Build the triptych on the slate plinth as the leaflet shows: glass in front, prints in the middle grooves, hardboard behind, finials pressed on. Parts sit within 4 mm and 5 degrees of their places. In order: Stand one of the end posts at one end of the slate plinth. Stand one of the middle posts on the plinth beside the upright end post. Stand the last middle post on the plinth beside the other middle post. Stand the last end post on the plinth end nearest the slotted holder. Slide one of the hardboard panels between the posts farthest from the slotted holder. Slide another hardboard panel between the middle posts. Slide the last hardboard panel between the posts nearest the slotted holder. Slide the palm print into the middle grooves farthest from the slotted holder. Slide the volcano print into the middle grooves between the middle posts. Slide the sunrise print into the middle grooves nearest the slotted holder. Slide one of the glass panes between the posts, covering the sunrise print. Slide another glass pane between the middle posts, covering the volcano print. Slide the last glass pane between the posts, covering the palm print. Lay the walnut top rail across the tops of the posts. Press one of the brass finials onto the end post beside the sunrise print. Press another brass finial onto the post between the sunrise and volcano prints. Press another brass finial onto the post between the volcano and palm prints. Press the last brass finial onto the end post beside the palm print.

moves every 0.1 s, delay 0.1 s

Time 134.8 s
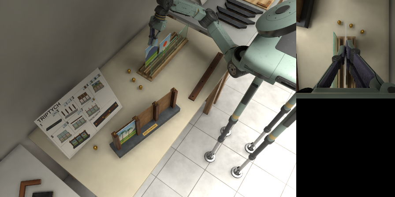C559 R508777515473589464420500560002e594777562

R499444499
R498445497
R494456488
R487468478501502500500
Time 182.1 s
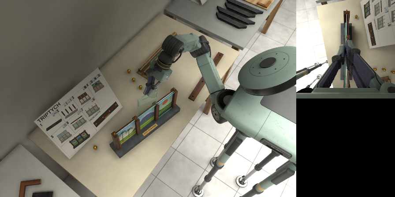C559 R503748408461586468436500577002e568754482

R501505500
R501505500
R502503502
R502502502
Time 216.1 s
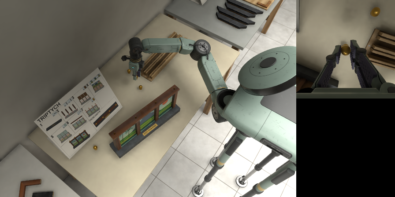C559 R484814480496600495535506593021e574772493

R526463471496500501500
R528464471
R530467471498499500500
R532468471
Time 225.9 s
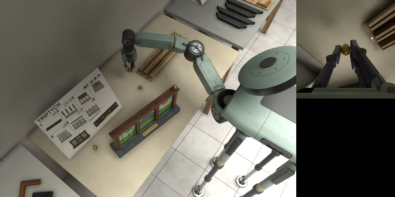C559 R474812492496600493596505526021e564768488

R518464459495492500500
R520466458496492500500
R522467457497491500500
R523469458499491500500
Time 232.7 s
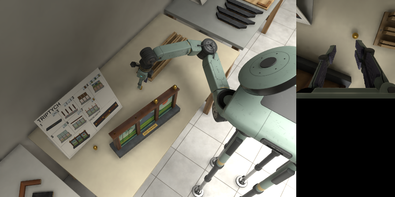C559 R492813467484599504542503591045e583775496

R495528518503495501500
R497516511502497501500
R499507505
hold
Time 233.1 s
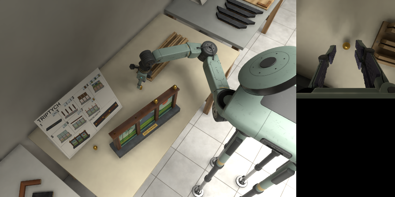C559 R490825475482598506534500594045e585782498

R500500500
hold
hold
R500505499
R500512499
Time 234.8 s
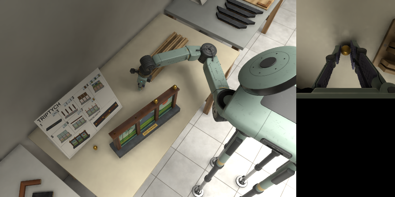C559 R490835476482598506534500594022e586787499

hold
hold
hold
R500494499
R500486498500499500500
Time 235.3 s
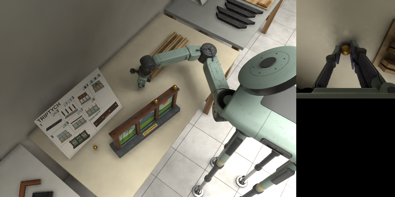C559 R490835476482598506534500594021e586787499

R501474492500496500500
R501465484500493500500
R502459474500488500500
R501457466500484500500
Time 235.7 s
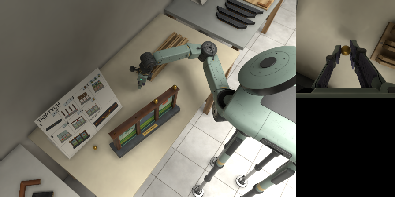C559 R490824471481598505527500596021e585782498

R501459462500483499500
R500458458500482499500
R498460458500482500500e479484490
R497460457499481500500e475485488
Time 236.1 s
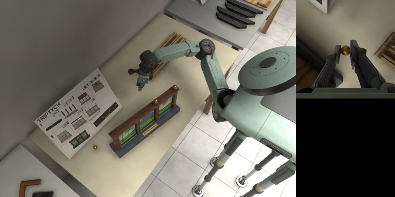C559 R491807455481598501503499600021e580774495

R496462456499482499500
R495463455500482500500
R494465454500482500500
R493466452500482500500
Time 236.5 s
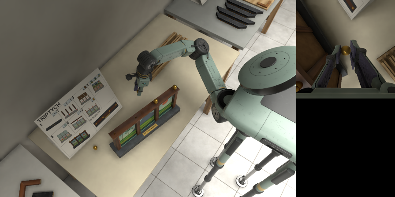C559 R489791437482598496477500597021e569766489

R493470451499482500500
R494474450499482500500
R496478448500482500500
R499483447500483500500
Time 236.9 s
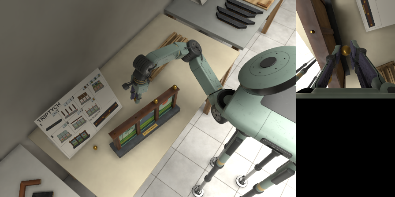C559 R486779417484598491453500588021e557759479

R503493454500485501500
R506500464499488501500
R505504478499493500500
R503505489
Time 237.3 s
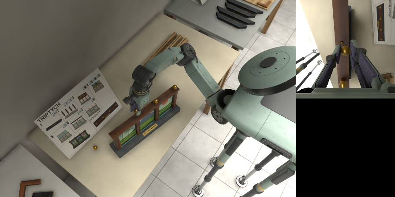C559 R487776399485598488436500577021e548756470

R501504497
hold
R500500501500499500500
hold
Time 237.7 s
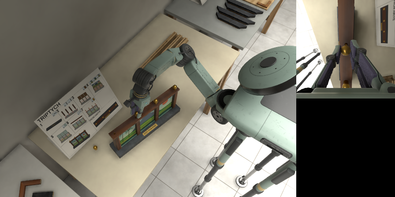C559 R488778397486598488436500576021e547756469

R500500500500500500500
R500500500
hold
R498501499
R497502498
R496503497
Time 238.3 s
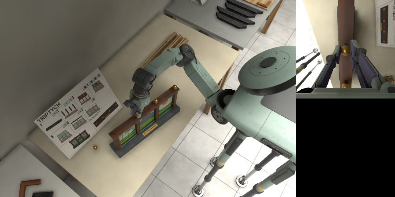C559 R488778397486598488435500576021e546756469

R497504497
R498504498
R499504499
R500504500
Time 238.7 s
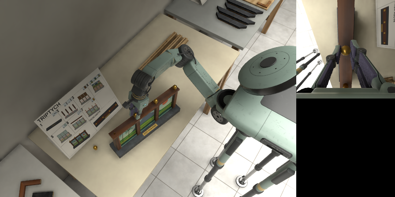C559 R486779396486598488435500576021e545757469

R500505500
R500505500e498505501
R500504500
R500504500
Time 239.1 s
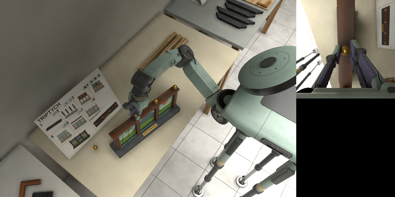C559 R486781396486598488435500576021e545758469

R500504500
R500504500500501500500
hold
hold
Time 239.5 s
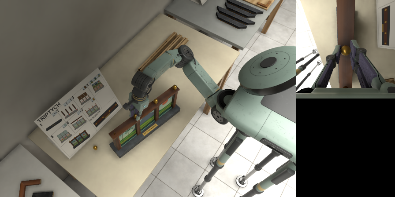C559 R486782396485598488436500576021e545759470

R500500500500500500500
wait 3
R499500500500500500518
hold
R500500500
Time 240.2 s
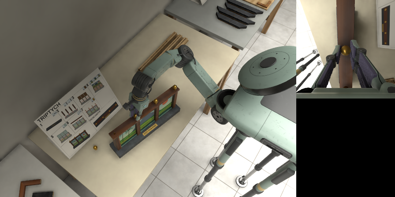C559 R486782396485598488436500577022e545759470

hold
hold
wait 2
R500498500
R500493500
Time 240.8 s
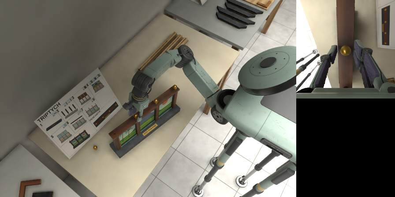C559 R486782396485598488436500577039e545759470

R500482499
R500472499500500500506
R500472500
R500478500
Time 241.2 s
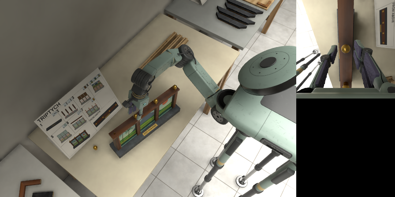C559 R486775396485598488436500577040e545755467

R500488500
R500495500
hold
hold
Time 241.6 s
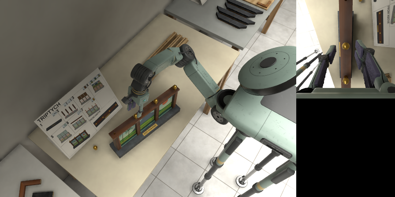C559 R486769396485598488436500577045e545752465

B501499500
B505495500
B512488500
B520481500
B528474500
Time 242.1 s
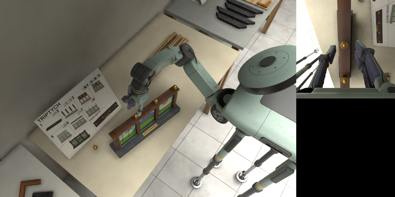C559 R486769399485598488436500577045e545752468

B533468500
B538463501
B542460501
B543459500
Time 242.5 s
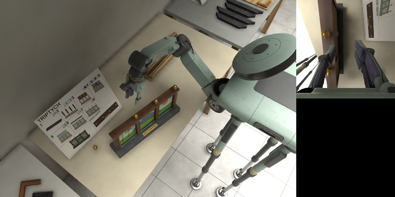C559 R483769416485598488436500577045e542752485

B544458500
B543459500
B542459501
B538463500
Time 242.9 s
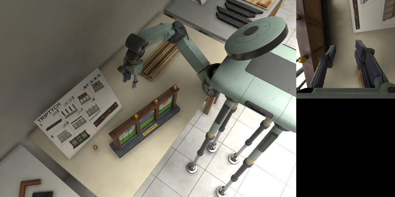C559 R479769441485598488436500576045e538752510

B535467500
B530472500
B522479500
B515485500
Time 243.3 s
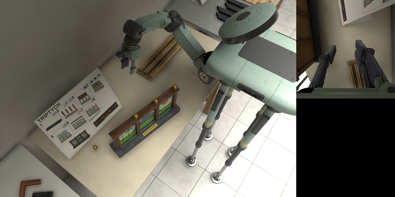C559 R475769461485598487436500577045e534752530

B507493500
hold
hold
hold
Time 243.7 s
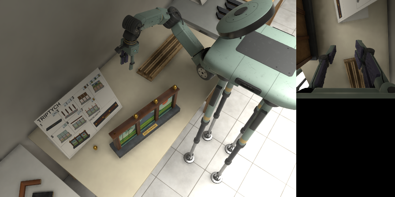C559 R474769467485598487436500576045e534752535

hold
R497504494499499500500
R493509485498498500500
R486517472496496500500
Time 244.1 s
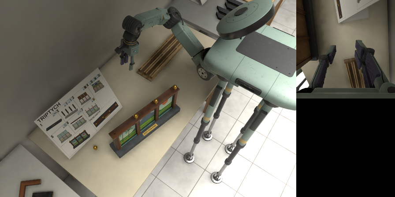C559 R474770466485598487435500576045e533753535

R481523463494495500500
R478527457494494500500
R478527455494493500500
R477528454493493501500
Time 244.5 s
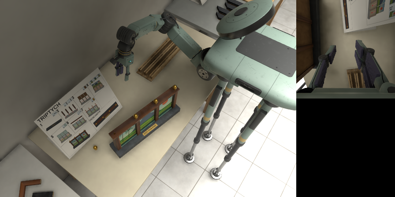C559 R467778452487597480430506572045e525757529

R477528454493493501500
R477528455494493501500
R478528454494493501500
R477528455495492502500
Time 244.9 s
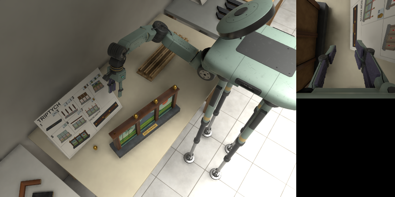C559 R458790433490595471423511563045e514765518

R477527455496492502500
R477528455497492503500
R477528454497492503500
R477528454498491504500
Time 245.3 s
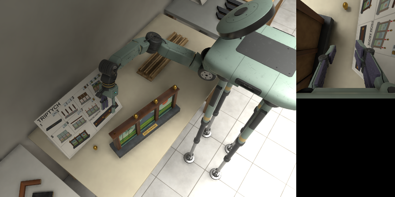C559 R449801415492593465417513554045e506772504

R477528454500492505500
R477527456501493505500
R477527456502493505500
R477527457502493506500
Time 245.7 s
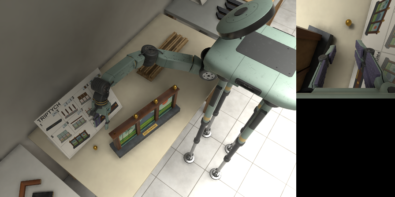C559 R439813396492593463410509543045e502778485

R478525459503494506500
R483520467502495505500
R488513478501497504500
R493506490
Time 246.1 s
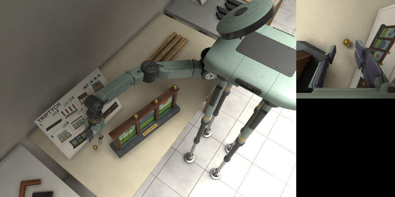C559 R431823380490593466406502535045e503782461

hold
R499500499500500501500
R500500500
R500501500
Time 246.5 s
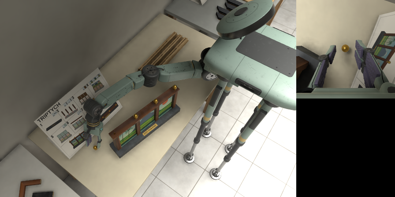C559 R429825377488593466406500534045e504783457

R500506500
R500513499
R500520499501500500500
R499523499501500500486
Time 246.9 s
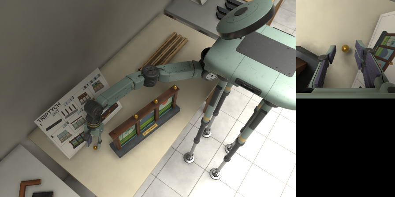C559 R430827377488593466406500534045e503785457

R500520499
R500513500
R500505501
hold
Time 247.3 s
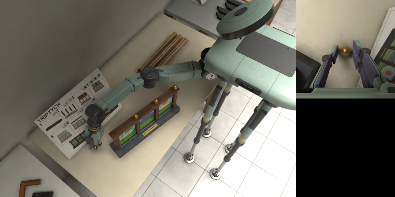C559 R429835377488594467406500534032e503788458

hold
R500500500500500500480
hold
hold
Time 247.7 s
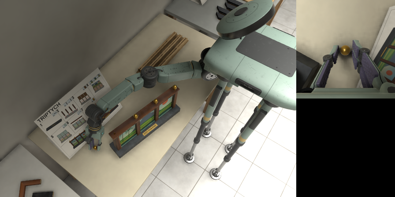C559 R429835377488594467406500534030e503788459

hold
hold
hold
hold
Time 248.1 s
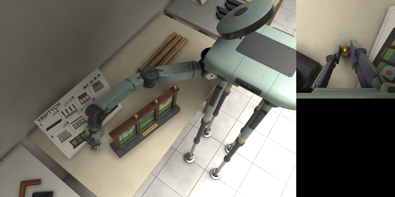C559 R429835377488593467406500534021e503788459

hold
hold
hold
R500500499
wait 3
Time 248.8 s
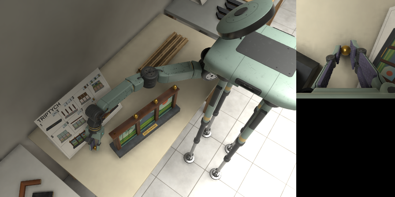C559 R429835377488594467406500534021e503788458

R500494500
R500486501500499500500
R502472504500497501500
R506461508500495500500
R510452513500492500500
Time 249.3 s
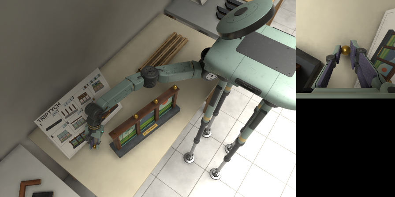C559 R430830377488593467405499532021e503786458

R512448516500490500500
R514447517500488500500
R516446516500488499500
R518446513500488499500
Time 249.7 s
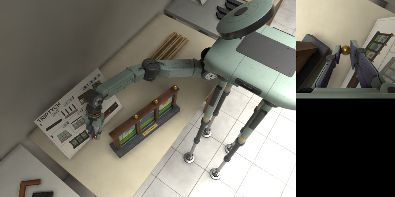C559 R434809383492593465402498520021e504776463

R519446511501488499500
R523448505501488500500
R528450499500488500500
R534460489500488500500
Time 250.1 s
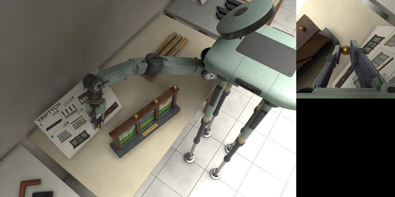C559 R442787388498593464400499503021e508765462

R537471482500488499500
R536489477500489499500
R528503479500492500500
R518508486500495500500
